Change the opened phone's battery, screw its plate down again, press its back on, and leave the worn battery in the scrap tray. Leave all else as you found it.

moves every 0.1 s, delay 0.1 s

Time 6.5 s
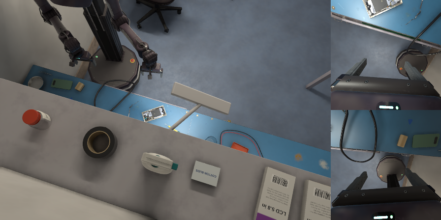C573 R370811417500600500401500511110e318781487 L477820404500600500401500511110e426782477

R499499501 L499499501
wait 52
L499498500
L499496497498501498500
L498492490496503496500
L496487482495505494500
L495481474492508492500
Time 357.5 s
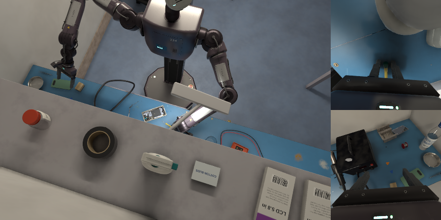C573 R342808382464577447417500556096e389728487 L518864321493600507437501423029e581761348

hold
hold
hold
hold
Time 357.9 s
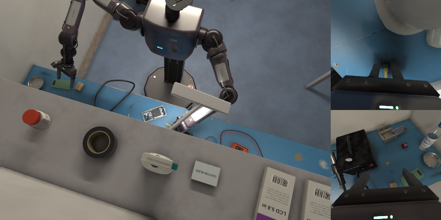C573 R342808382464577447417500556096e389728487 L518864321493600507437501423029e581761348

hold
hold
hold
hold
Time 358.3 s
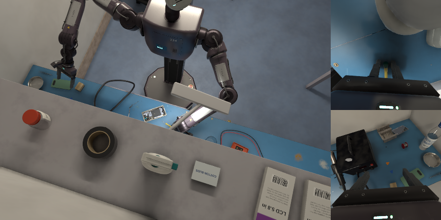C573 R342808382464577447417500556096e389728487 L518864321493600507437501423029e581761348

hold
hold
hold
hold
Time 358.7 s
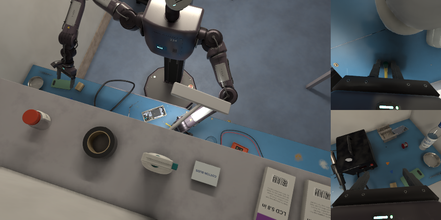C573 R342808382464577447417500556096e389728487 L518864321493600507437501423029e581761348

hold
hold
hold
hold
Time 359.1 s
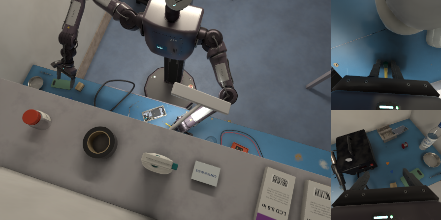C573 R342808382464577447417500556096e389728487 L518864321493600507437501423029e581761348

hold
hold
hold
hold
hold
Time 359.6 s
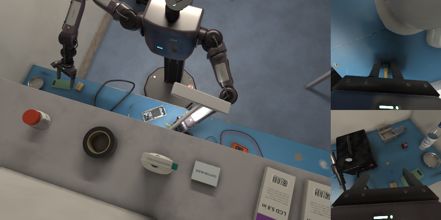C573 R342808382464577447417500556096e389728487 L518864321493600507437501423029e581761348

hold
hold
hold
hold
hold
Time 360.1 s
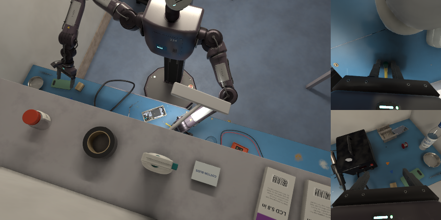C573 R342808382464577447417500556096e389728487 L518864321493600507437501423029e581761348

hold
hold
hold
hold
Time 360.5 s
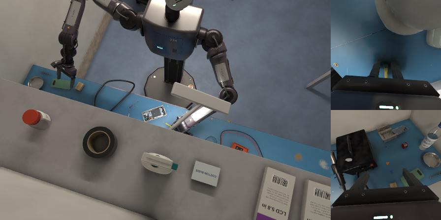C573 R342808382464577447417500556096e389728487 L518864321493600507437501423029e581761348

hold
hold
hold
hold
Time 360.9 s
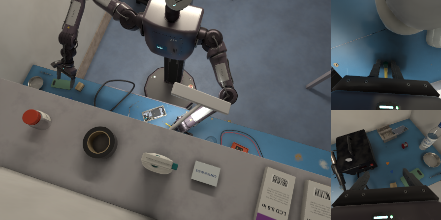C573 R342808382464577447417500556096e389728487 L518864321493600507437501423029e581761348

hold
hold
hold
hold
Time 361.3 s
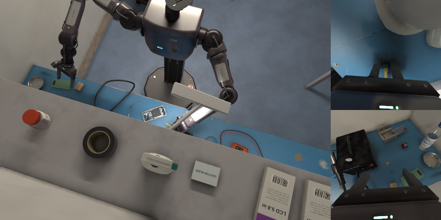C573 R342808382464577447417500556096e389728487 L518864321493600507437501423029e581761348

hold
hold
hold
hold
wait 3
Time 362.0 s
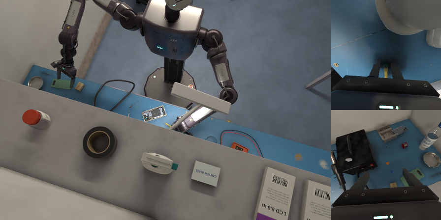C573 R342808382464577447417500556096e389728487 L518864321493600507437501423029e581761348

hold
hold
hold
hold
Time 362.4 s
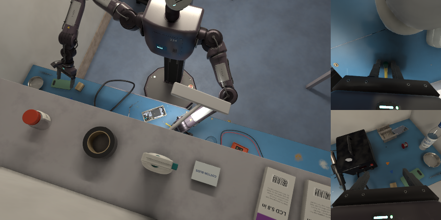C573 R342808382464577447417500556096e389728487 L518864321493600507437501423029e581761348

hold
hold
hold
hold
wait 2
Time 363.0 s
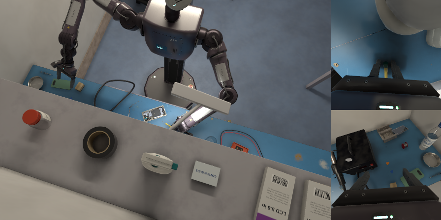C573 R342808382464577447417500556096e389728487 L518864321493600507437501423029e581761348

hold
hold
hold
hold
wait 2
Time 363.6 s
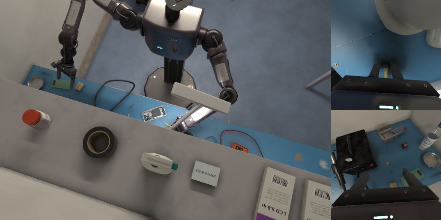C573 R342808382464577447417500556096e389728487 L518864321493600507437501423029e581761348

hold
hold
hold
hold
